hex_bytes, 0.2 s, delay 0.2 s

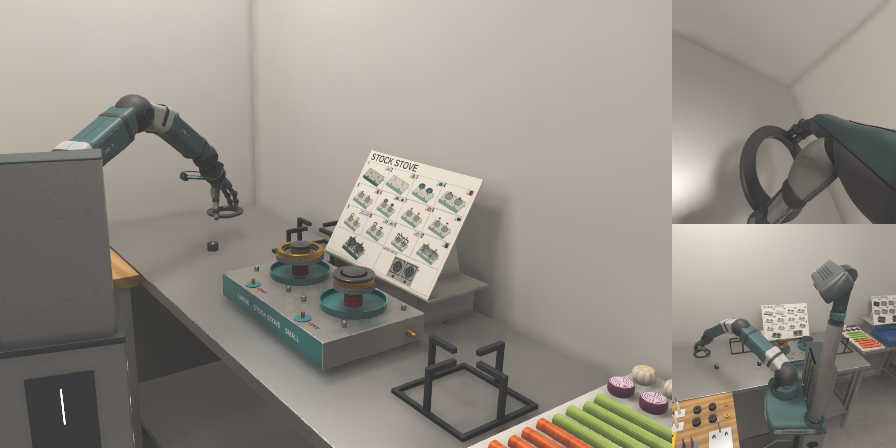R -355 605 2137, 10 99 0, 26 -3 97, 96, tips 15 -16 120, 21 113 119, 4 112 121. Base. Camera 695, 0 29 96, 100 -1 0

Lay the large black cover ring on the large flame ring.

6536667AC8187F78AC000800800800800800800800800800800800800
